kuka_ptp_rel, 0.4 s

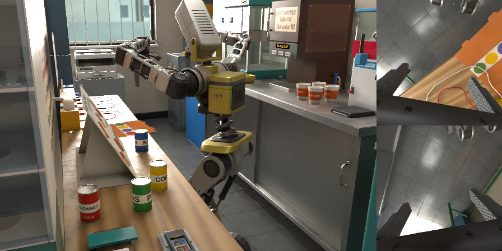R joints -7 117 26 104 -60 100 -156, 349 -385 239, 0 0 -100, 0 100 0, 110. L joints 112 4 -91 74 110 -97 71, 439 -40 192, 0 0 -100, 0 100 0, 110. Torso joints 347. Base. Camera -766 1409 505, 52 -81 -28, -84 -54 -1

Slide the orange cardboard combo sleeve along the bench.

R: PTP_REL {A1 -0.04, A2 0.07, A3 0.06, A4 -0.05, A5 0.04, A6 -0.04, A7 0.00}
L: PTP_REL {A1 0.07, A2 0.24, A3 0.06, A4 0.44, A5 0.03, A6 0.01, A7 0.21}
SET_base({forward -0.1, left 0.0, turn_left 13.84})
